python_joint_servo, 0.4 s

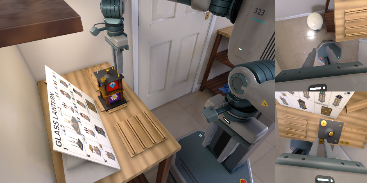R joints 99 61 -101 119 92 -85 53, 519 -336 214, 0 0 -100, 7 -100 0, 22. L joints 88 38 -94 138 85 -88 104, 406 140 178, 0 0 -100, 6 -100 0, 46. Torso joints 756. Base. Camera 719 265 630, -33 -67 -66, -90 45 -1
right.servo_j([1.722, 1.065, -1.755, 2.071, 1.603, -1.491, 0.929])
right.gripper.move(0.022)
left.servo_j([1.535, 0.662, -1.644, 2.401, 1.480, -1.532, 1.807])
left.gripper.move(0.046)
torso.move(0.756)
base.move(0.000, 0.000, 0.000)

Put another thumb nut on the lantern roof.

right.servo_j([1.710, 1.065, -1.758, 2.073, 1.591, -1.481, 0.931])
right.gripper.move(0.015)
